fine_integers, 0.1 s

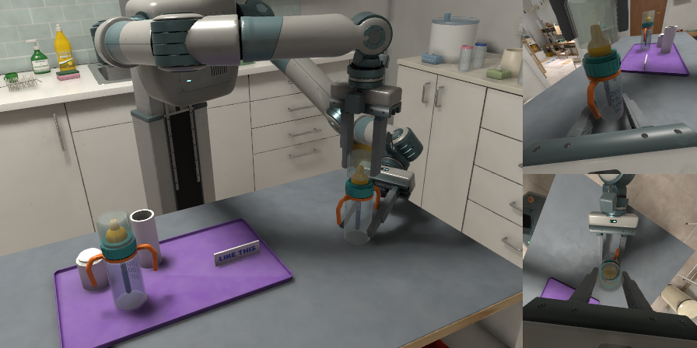R 735 -59 175, 0 0 -100, 100 10 0, 55. L 736 -62 32, 16 -90 -41, -98 -18 0, 56. Base. Camera 1229 -753 563, -68 59 -43, 67 74 -4
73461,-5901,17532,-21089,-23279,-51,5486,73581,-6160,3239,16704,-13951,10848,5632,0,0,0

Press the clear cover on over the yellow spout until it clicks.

73483,-5957,17225,-21103,-23275,-72,4507,73581,-6190,3220,16712,-13964,10841,4674,0,0,1
